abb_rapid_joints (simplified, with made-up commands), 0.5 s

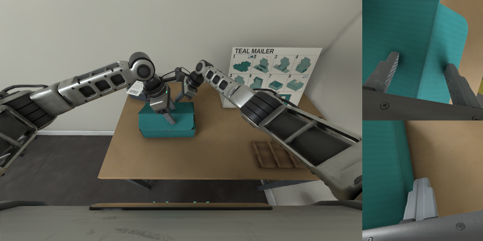R joints 60 1 -53 35 77 -71 -72, 573 20 72, -1 57 -82, 100 2 0, 0. L joints 64 32 -72 104 79 -81 -21, 410 34 155, -4 -34 -94, -100 -2 4, 67. Torso joints 473. Base. Head 0 55. Camera 112 0 535, 57 0 -82, 0 -100 0
T_ROB_R: MoveAbsJ [60.2,1.1,-52.5,35.2,77.2,-70.9,-72.1], v10, fine, tool0;
T_ROB_R: g_MoveTo 0.0;
T_ROB_L: MoveAbsJ [63.9,31.5,-71.9,103.7,79.0,-80.7,-21.4], v10, fine, tool0;
T_ROB_L: g_MoveTo 66.6;
Set_torso [472.7];
Set_base [0.0,0.0,0.0];
Set_head [-0.1,55.1];

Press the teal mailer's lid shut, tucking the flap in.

T_ROB_R: MoveAbsJ [56.7,3.6,-53.4,43.9,75.5,-70.2,-66.8], v80, fine, tool0;
T_ROB_L: MoveAbsJ [62.4,34.1,-74.4,111.7,64.9,-75.7,-17.0], v80, fine, tool0;
T_ROB_L: g_MoveTo 50.5;
Set_base [-0.1,0.0,0.0];
